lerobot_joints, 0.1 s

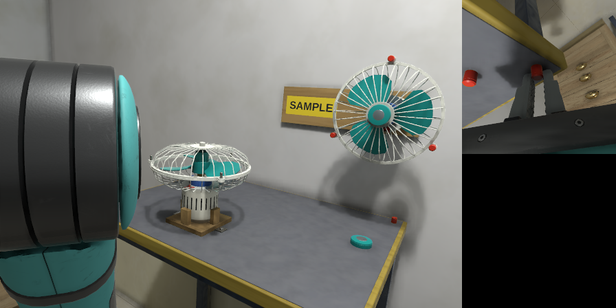R joints -56 -38 140 0 48 0, 243 273 869, 28 41 -87, -83 55 0, 13. Camera -216 -491 1185, 80 56 -20, 58 -81 6
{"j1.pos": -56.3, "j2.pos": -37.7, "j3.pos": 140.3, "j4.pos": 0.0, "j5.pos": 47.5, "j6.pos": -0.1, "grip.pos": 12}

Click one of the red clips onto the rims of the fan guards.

{"j1.pos": -56.5, "j2.pos": -37.7, "j3.pos": 140.2, "j4.pos": -0.4, "j5.pos": 47.8, "j6.pos": 0.2, "grip.pos": 0}
